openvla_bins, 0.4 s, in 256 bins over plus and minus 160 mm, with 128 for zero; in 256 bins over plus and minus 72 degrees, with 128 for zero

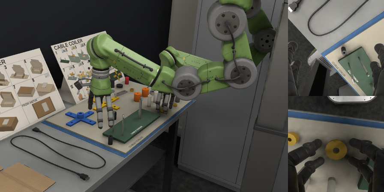R 98 56 1625, -6 91 41, -39 35 -85, 45, tips 18 -31 147, 18 30 146, -18 30 146, -18 -30 146. L -159 67 1237, -7 91 41, -37 -41 84, 126, tips 18 74 147, 18 -74 147, -18 -74 147, -18 74 147. Base. Camera 737, 7 -91 -41

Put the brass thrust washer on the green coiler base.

128 129 129 128 128 128 90 128 129 128 128 127 128 128 127 128 128 129 128 128 128 128 128 128 128 255 128 128 128 128 128 128 128 128 128 128 128 128 128 128 128
